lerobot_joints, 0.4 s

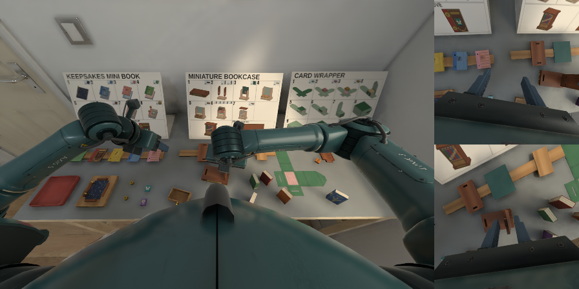R joints 71 20 -89 120 -130 101 108, 383 -34 114, 37 -7 -93, -21 -98 -1, 31. L joints 37 55 -40 132 -128 90 41, 422 210 158, 43 -12 -89, -28 -96 -1, 66. Torso joints 416. Base. Head 0 50. Camera 107 0 539, 65 0 -76, 0 -100 0
{"right_j1.pos": 70.8, "right_j2.pos": 20.5, "right_j3.pos": -89.1, "right_j4.pos": 119.7, "right_j5.pos": -129.8, "right_j6.pos": 100.7, "right_j7.pos": 107.7, "right_grip.pos": 28, "left_j1.pos": 37.4, "left_j2.pos": 54.7, "left_j3.pos": -40.3, "left_j4.pos": 131.8, "left_j5.pos": -128.2, "left_j6.pos": 90.5, "left_j7.pos": 41.3, "left_grip.pos": 60, "t1.pos": 415.6, "forward.pos": 0.0, "left.pos": 0.0, "turn_left.pos": 0.0, "pan.pos": 0.0, "tilt.pos": 49.7}

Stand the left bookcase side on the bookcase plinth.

{"right_j1.pos": 77.5, "right_j2.pos": 34.8, "right_j3.pos": -87.9, "right_j4.pos": 126.1, "right_j5.pos": -123.3, "right_j6.pos": 96.0, "right_j7.pos": 100.5, "right_grip.pos": 58, "left_j1.pos": 37.4, "left_j2.pos": 54.7, "left_j3.pos": -40.2, "left_j4.pos": 131.8, "left_j5.pos": -128.0, "left_j6.pos": 90.5, "left_j7.pos": 41.3, "left_grip.pos": 60, "t1.pos": 414.5, "forward.pos": -0.1, "left.pos": 0.0, "turn_left.pos": 0.0, "pan.pos": 0.0, "tilt.pos": 49.7}
